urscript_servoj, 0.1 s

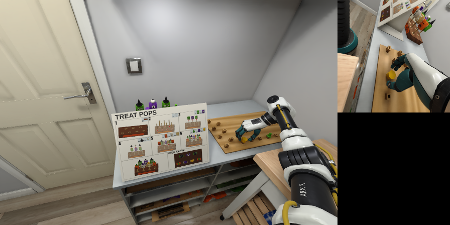R joints 36 66 48 89 -101 -89, 369 -640 46, 0 0 -100, 54 84 0, 41, tips 15 19 125, 23 74 125, 7 74 125, -10 40 66, -22 39 59. Torso joints 286. Base. Head -23 33. Camera 114 -42 579, 72 -33 -61, -40 -92 3
servoj([0.6366, 1.1470, 0.8310, 1.5543, -1.7569, -1.5607])
rq_move(147)
set_thumb([0.015, 0.019, 0.125])
set_index([0.023, 0.074, 0.125])
set_middle([0.007, 0.074, 0.125])
set_ring([-0.010, 0.040, 0.066])
set_little([-0.022, 0.039, 0.059])
set_torso([0.286])
set_base([0.000, 0.000, 0.0000])
set_head([-0.4090, 0.5744])

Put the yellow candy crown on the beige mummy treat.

servoj([0.6348, 1.1401, 0.8208, 1.5464, -1.7499, -1.5728])
set_index([0.024, 0.074, 0.125])
set_middle([0.007, 0.075, 0.125])
set_little([-0.021, 0.039, 0.058])
set_base([0.000, 0.000, 0.0002])
